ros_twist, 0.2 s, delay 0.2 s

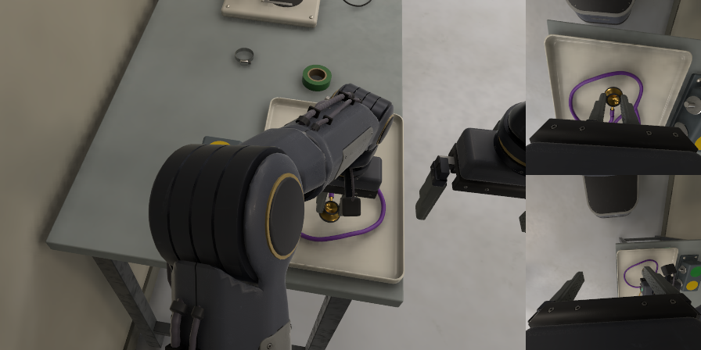R 446 -21 1063, 0 0 -100, 0 100 0, 110. L 559 119 857, 0 0 -100, 2 100 0, 26. Camera 147 204 1533, 56 4 -83, 12 -99 3

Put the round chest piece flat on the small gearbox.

right_twist: {linear: {x: 0.000, y: 0.000, z: 0.000}, angular: {x: 0.00, y: 0.00, z: 0.00}}
right_gripper: {position: 0.110}
left_twist: {linear: {x: 0.014, y: 0.206, z: 0.099}, angular: {x: -0.01, y: -0.01, z: 0.31}}
left_gripper: {position: 0.000}
